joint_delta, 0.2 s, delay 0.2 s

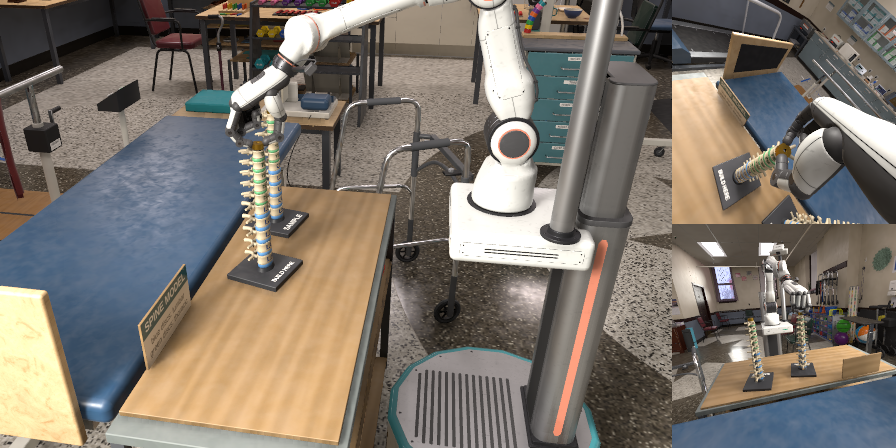R joints -3 9 103 12 41 -45, 664 102 369, -1 1 -100, 92 40 0, 9, tips 25 44 154, 25 86 156, 9 64 89, -14 61 79, -31 60 72. Torso joints 574. Base. Camera 254 1429 903, 14 -87 -48, -99 -16 0

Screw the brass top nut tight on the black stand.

R446475534239444953491t501511496i502487494m500500500r500500500l501500500 B500500500
